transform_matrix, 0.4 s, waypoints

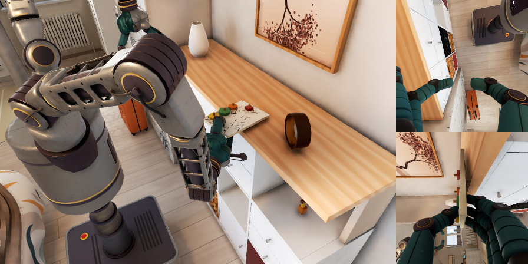R 615 -263 1151, 64 77 -7, -5 -6 -100, 8, tips 0 -19 231, 37 18 234, 0 17 234, -37 17 234. L 462 279 1300, 7 -1 -100, -99 14 -7, 44, tips 0 37 208, 37 -164 207, 0 -35 211, -37 -164 207. Camera 205 -1015 1834, 29 72 -64, 90 -43 -7
right matrix: 0.771 -0.047 0.635 0.615 -0.637 -0.057 0.769 -0.263 0.000 -0.997 -0.074 1.151; gripper: 0.008; thumb: 0.000 -0.019 0.231; index: 0.037 0.018 0.234; middle: 0.000 0.017 0.234; ring: -0.037 0.017 0.234
left matrix: -0.143 -0.987 0.068 0.462 -0.990 0.143 -0.011 0.279 0.001 -0.069 -0.998 1.300; gripper: 0.044; thumb: 0.000 0.037 0.208; index: 0.037 -0.164 0.207; middle: 0.000 -0.035 0.211; ring: -0.037 -0.164 0.207

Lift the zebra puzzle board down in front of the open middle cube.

right matrix: 0.772 -0.039 0.635 0.459 -0.636 -0.053 0.770 -0.264 0.003 -0.998 -0.066 1.155; gripper: 0.000; thumb: 0.000 0.002 0.221; index: 0.037 0.005 0.229; middle: 0.000 0.005 0.229; ring: -0.037 0.006 0.230
left matrix: -0.143 -0.987 0.069 0.461 -0.990 0.143 -0.012 0.279 0.002 -0.070 -0.998 1.301
